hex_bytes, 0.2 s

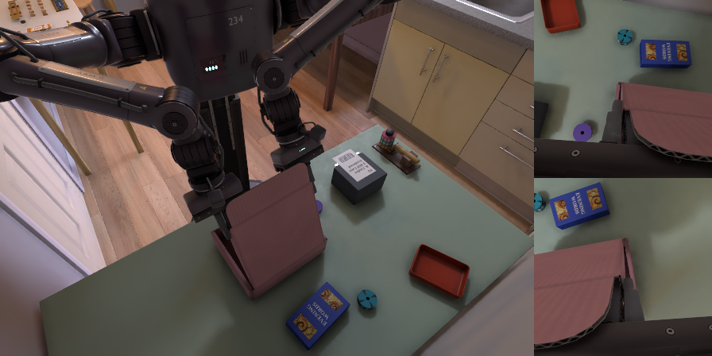R -99 599 344, 22 93 -30, -87 4 -49, 2. L 84 592 449, 32 84 -45, -80 -2 -60, 2. Base. Camera 805, -2 77 63, 100 3 0

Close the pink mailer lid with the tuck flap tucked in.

7FA801801800800800F7C800800800800800800F68800800800
